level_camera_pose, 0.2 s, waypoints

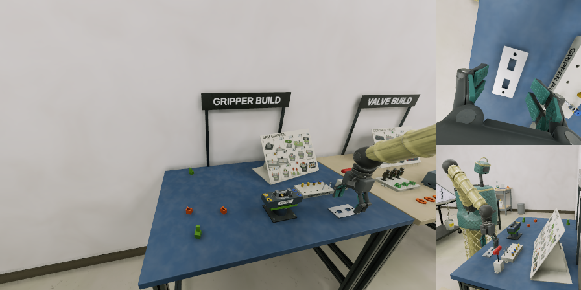R 597 501 513, 0 100 0, -22 0 98, 84. Base. Camera 560, 0 39 92, 100 0 0
R649625378500600500478500598084 B500500500

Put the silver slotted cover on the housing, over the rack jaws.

R649627378500600500479500598084
